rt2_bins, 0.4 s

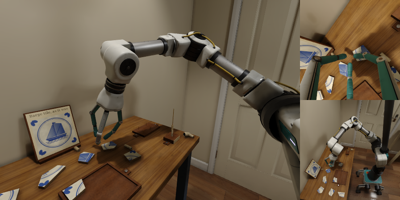R 664 105 53, 39 0 -92, -92 -9 -39, 23, tips 0 -18 200, 15 9 199, -16 9 200. Camera 281 399 313, 50 -83 -24, -85 -52 3

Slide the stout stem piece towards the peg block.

0 160 155 122 134 98 107 220 128 128 128 128 128 128 128 128 128
